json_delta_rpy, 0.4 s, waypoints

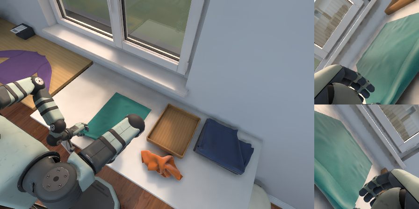R 367 -115 49, 29 -1 -96, 96 6 29, 21, tips 12 23 105, 18 56 105, 4 56 105, -11 57 102. L 346 105 48, 29 2 -96, -96 5 -29, 19, tips 13 -24 105, 18 -55 106, 3 -55 106, -10 -56 103. Base. Camera 86 -461 1028, 55 25 -80, 50 -86 7

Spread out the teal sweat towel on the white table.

{"right": {"position": {"x": -16.2, "y": 2.6, "z": 20.5}, "rotation": {"roll": 0.1, "pitch": 10.0, "yaw": -0.1}, "grip": 0.35, "thumb": {"thumb_x": 0.0, "thumb_y": -4.3, "thumb_z": 0.0}, "index": {"index_x": 0.0, "index_y": 3.0, "index_z": 0.0}, "middle": {"middle_x": 0.0, "middle_y": 4.6, "middle_z": 0.0}, "ring": {"ring_x": 0.0, "ring_y": 4.8, "ring_z": 0.0}}, "left": {"position": {"x": -8.2, "y": 10.7, "z": 20.5}, "rotation": {"roll": -0.4, "pitch": 10.1, "yaw": 0.1}, "grip": 0.32, "thumb": {"thumb_x": 0.0, "thumb_y": 3.3, "thumb_z": 0.0}, "index": {"index_x": 0.0, "index_y": -3.4, "index_z": 0.0}, "middle": {"middle_x": 0.0, "middle_y": -1.1, "middle_z": 0.0}, "ring": {"ring_x": 0.0, "ring_y": -3.4, "ring_z": 0.0}}, "base": {"forward": -0.2, "left": 0.3, "turn_left": 0.0}}
